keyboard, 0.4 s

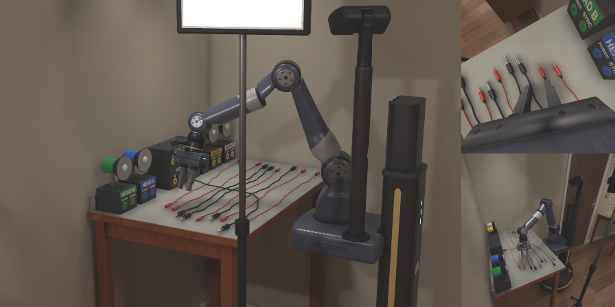R -157 683 2230, -23 93 -29, -79 -1 61, 28. Base. Camera 1563, 0 25 97, 100 0 0

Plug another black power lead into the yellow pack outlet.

> d1 f24 s47 q10
